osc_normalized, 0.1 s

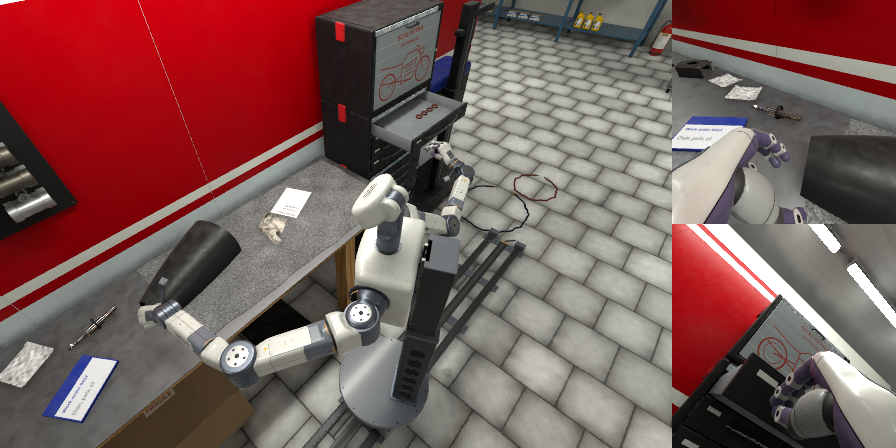R 7 -826 269, 83 -50 -25, 22 -13 97, 0, tips 15 41 124, 23 50 125, 6 50 125, -10 41 60, -21 41 54. L 808 274 159, 27 -52 -81, -89 -46 0, 57, tips 15 -11 125, 23 -82 126, 6 -83 125, -10 -40 66, -21 -39 60. Base. Camera -37 696 1250, 24 -66 -71, -95 -30 -4

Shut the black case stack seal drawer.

[0.056, -0.029, 0.000, 0.000, 0.000, 0.000, 1.00, 0.000, 0.000, 0.000, 0.000, 0.000, 0.000, 0.000, 0.000, 0.000, 0.000, 0.000, 0.000, 0.000, 0.000, 0.000, 0.000, 0.000, 0.000, 0.000, 0.000, 0.000, -0.19, 0.000, 0.000, 0.000, 0.000, 0.000, 0.000, 0.000, 0.000, 0.000, 0.000, 0.000, 0.000, 0.000, 0.000, 0.000, 0.000, 0.000, 0.000]
